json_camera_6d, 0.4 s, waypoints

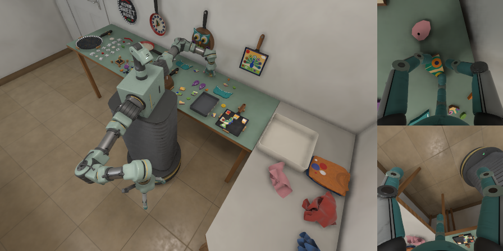R -198 314 906, -5 59 80, 2 -80 60, 142, tips 0 -82 147, 71 41 147, -71 41 147. L 214 -499 1764, 9 39 92, 51 -81 29, 35, tips 0 20 143, 27 -10 146, -26 -9 146. Base. Camera 1128, 5 -60 -80
{"right": {"position": [-0.198, 0.314, 0.906], "rotation": [-0.998, -0.049, -0.026, 0.024, -0.802, 0.596], "gripper": 0.142, "thumb": [0.000, -0.082, 0.147], "index": [0.071, 0.041, 0.147], "middle": [-0.071, 0.041, 0.147]}, "left": {"position": [0.214, -0.499, 1.764], "rotation": [-0.856, -0.439, 0.273, 0.508, -0.810, 0.293], "gripper": 0.035, "thumb": [0.000, 0.020, 0.143], "index": [0.027, -0.010, 0.146], "middle": [-0.026, -0.009, 0.146]}, "base": [0.000, 0.000, 0.000]}

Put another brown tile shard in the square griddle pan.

{"right": {"position": [-0.198, 0.314, 0.906], "rotation": [-0.999, -0.049, -0.025, 0.024, -0.803, 0.595], "gripper": 0.142, "thumb": [0.000, -0.082, 0.147], "index": [0.071, 0.041, 0.147], "middle": [-0.071, 0.041, 0.147]}, "left": {"position": [0.213, -0.503, 1.757], "rotation": [-0.856, -0.438, 0.274, 0.508, -0.810, 0.292], "gripper": 0.020, "thumb": [0.000, 0.021, 0.143], "index": [0.012, -0.007, 0.141], "middle": [-0.012, -0.007, 0.141]}, "base": [0.000, 0.000, 0.000]}
